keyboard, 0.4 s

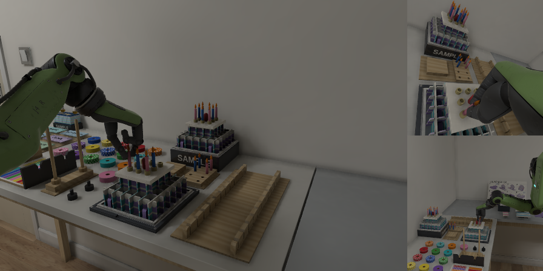R -178 233 625, 5 100 8, 88 -8 47, 0, tips 15 37 124, 16 56 126, 7 44 67, -10 42 59. Base. Camera 367, 0 29 96, 100 0 0

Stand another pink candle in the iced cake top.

> f2
